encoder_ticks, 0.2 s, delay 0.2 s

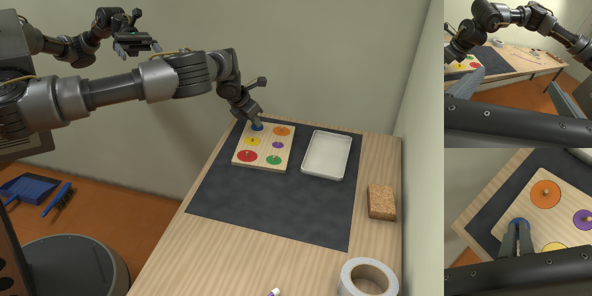R joints 99 18 -116 74 -48 -11 -40, 741 -166 33, 54 7 -84, 14 -99 0, 6. L joints 47 35 -26 123 -56 15 -94, 451 53 232, 1 -100 -10, -99 -3 16, 110. Torso joints 617. Camera 110 -1174 778, 37 73 -58, 90 -44 1
3179,2251,725,2892,1497,1927,1588,6,2582,2449,1754,3451,1416,2217,977,110,617

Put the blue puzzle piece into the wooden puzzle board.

3174,2220,723,2819,1465,2007,1566,0,2583,2449,1754,3451,1416,2217,977,110,617
